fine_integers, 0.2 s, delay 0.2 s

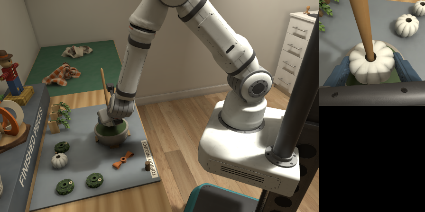R 544 146 110, 60 -42 -68, -58 -82 0, 72. Base. Camera 41 760 668, 35 -76 -55, -91 -41 -2
54404,14624,10965,25515,-8058,11089,7205,0,0,0

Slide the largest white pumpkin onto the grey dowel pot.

54369,14624,9243,25538,-8053,11094,6919,3,0,1
